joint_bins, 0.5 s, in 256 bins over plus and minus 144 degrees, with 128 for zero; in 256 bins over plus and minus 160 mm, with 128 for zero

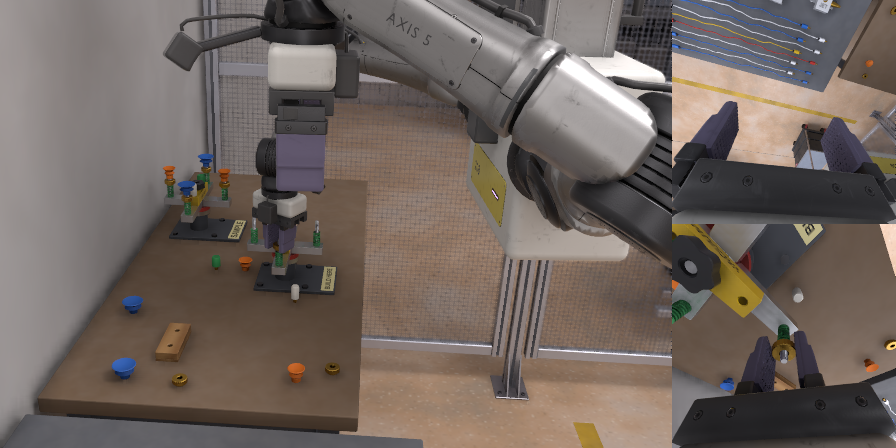R joints 99 48 -126 120 -100 61 -162, 421 -237 985, 0 0 -100, -81 58 0, 25. L joints 153 71 -122 105 116 -113 34, 380 440 1387, 0 0 -100, 0 -100 0, 94. Torso joints 439. Base. Camera 379 1058 1592, -5 -92 -40, -100 4 4

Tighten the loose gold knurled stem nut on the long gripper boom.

124 130 133 128 126 131 183 0 128 128 128 129 128 128 128 255 132 128 128 128
